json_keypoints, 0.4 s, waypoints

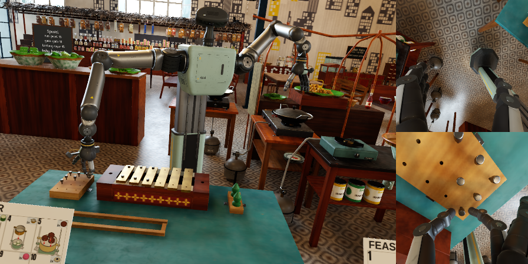R 212 -678 859, -8 -3 -100, -93 -35 9, 24, tips 0 -22 145, 23 103 129, 0 20 147, -23 100 131. L 313 462 1305, 0 0 -100, 0 -100 0, 126, tips 0 76 145, 23 -74 147, 0 -74 147, -23 -74 147. Base. Camera 1542 -759 1517, -85 43 -31, 42 90 9
{"right": {"points": [221.8, -674.2, 978.3, 232.3, -670.7, 856.8, 191.4, -685.9, 860.7], "thumb": [0.0, -21.8, 145.2], "index": [23.0, 102.5, 129.1], "middle": [0.0, 19.7, 146.6], "ring": [-23.0, 100.4, 131.2]}, "left": {"points": [313.5, 462.4, 1425.5, 313.2, 389.3, 1305.5, 313.2, 535.4, 1305.4], "thumb": [0.0, 75.7, 144.9], "index": [23.0, -74.1, 146.5], "middle": [0.0, -74.1, 146.5], "ring": [-23.0, -74.1, 146.5]}, "base": [0.0, 0.0, 0.000]}

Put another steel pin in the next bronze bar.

{"right": {"points": [221.5, -673.7, 979.1, 227.3, -672.1, 858.0, 195.8, -683.8, 861.1], "thumb": [0.0, -18.8, 145.2], "index": [23.0, 103.5, 129.1], "middle": [0.0, 17.6, 146.6], "ring": [-23.0, 102.9, 128.6]}, "left": {"points": [314.0, 462.1, 1425.4, 313.6, 389.0, 1305.4, 313.7, 535.1, 1305.4]}}
